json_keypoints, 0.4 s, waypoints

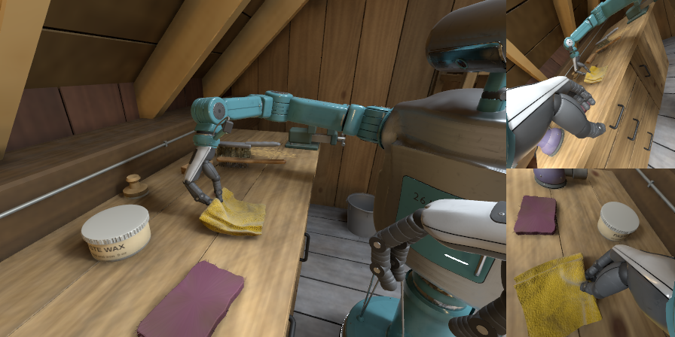R 601 -293 907, -37 31 -88, 92 1 -38, 0, tips 16 37 124, 22 51 125, 4 49 125. L 527 132 1010, 3 -18 -98, -17 97 -18, 42, tips 15 -18 125, 21 -75 125, 4 -75 125. Camera 737 193 1205, -41 -82 -39, -89 45 -1
{"right": {"points": [644.5, -329.4, 1012.2, 591.4, -292.6, 910.6, 609.9, -292.4, 902.9], "thumb": [15.5, 36.9, 124.4], "index": [21.6, 50.9, 125.2], "middle": [3.6, 48.9, 125.1]}, "left": {"points": [523.5, 153.5, 1128.5, 521.4, 162.2, 1005.0, 532.0, 102.4, 1016.0], "thumb": [15.1, -18.1, 124.5], "index": [21.3, -74.9, 125.3], "middle": [3.8, -74.8, 125.5]}}

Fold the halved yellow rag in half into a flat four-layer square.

{"right": {"points": [633.0, -319.4, 997.7, 597.4, -297.4, 884.8, 616.8, -298.0, 880.3], "thumb": [16.8, 54.1, 117.9], "index": [20.1, 40.2, 120.5], "middle": [4.4, 43.8, 122.6]}, "left": {"points": [523.2, 152.9, 1127.9, 521.1, 161.6, 1004.3, 531.7, 102.0, 1015.3], "thumb": [15.0, -18.5, 124.5], "index": [21.4, -75.1, 125.3], "middle": [3.8, -75.4, 125.5]}}
